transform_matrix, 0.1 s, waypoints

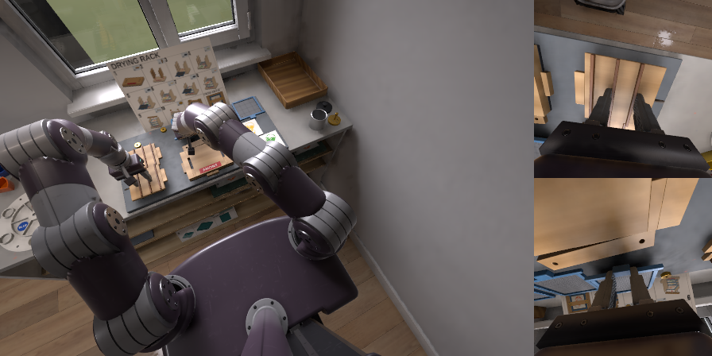R 688 20 60, 57 1 -82, 0 100 1, 27. L 536 246 69, 0 0 -100, 0 100 0, 39. Base. Camera 4 -25 781, 42 -20 -89, -43 -90 0
right matrix: -0.821 0.003 0.570 0.688 0.010 1.000 0.010 0.020 -0.570 0.014 -0.821 0.060; gripper: 0.027
left matrix: -1.000 0.005 0.001 0.536 0.005 1.000 -0.004 0.246 -0.001 -0.004 -1.000 0.069; gripper: 0.039
base: 0.000 0.000 0.000

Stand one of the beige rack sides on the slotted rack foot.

right matrix: -0.832 0.123 0.542 0.682 0.168 0.985 0.033 0.011 -0.530 0.118 -0.840 0.090; gripper: 0.000
left matrix: -1.000 0.000 -0.002 0.536 0.000 1.000 -0.007 0.222 0.002 -0.007 -1.000 0.084; gripper: 0.029
base: -0.001 0.000 -0.001
